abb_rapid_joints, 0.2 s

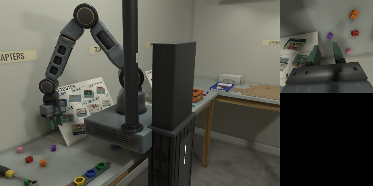R joints -41 28 125 2 28 40, 327 238 134, -3 0 -100, 2 100 0, 38. Torso joints 584. Base. Camera -484 774 540, 52 -81 -28, -84 -54 -1
MoveAbsJ [-41.2,28.1,125.4,2.2,27.8,40.4], vmax, fine, tool0;
g_MoveTo 37.6;
Set_torso [584.4];
Set_base [0.0,0.0,0.0];

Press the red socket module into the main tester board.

MoveAbsJ [-46.4,35.6,116.5,1.4,28.3,46.4], vmax, fine, tool0;
